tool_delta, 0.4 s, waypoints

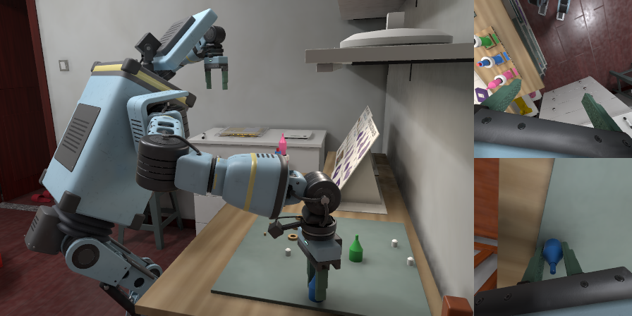R 152 445 661, 0 100 0, -18 0 98, 31. L -88 74 1560, 0 100 0, -60 0 80, 110. Base. Camera 476, -1 24 97, 100 3 0

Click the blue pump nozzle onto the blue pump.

R496520460500500500470 L499500500500500500500 B500500500
